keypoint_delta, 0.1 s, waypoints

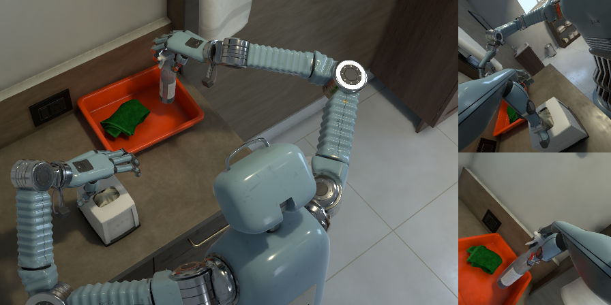R -55 1260 1116, -14 99 9, -83 -17 53, 24, tips 16 70 128, 25 110 127, 7 111 127, -11 105 122, -28 108 106. L -186 1307 741, -1 100 -1, -79 -2 -61, 108, tips 16 -9 119, 24 -170 118, 7 -171 118, -12 -171 113, -28 -167 91. Camera 2315, 7 83 55, 100 -9 0

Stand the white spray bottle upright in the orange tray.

R500502500489498508512502493t501511497i500493498m500495499r500500500l500501500 L499501499505500504498499499t500500499i500499500m500500500r500501500l500501501
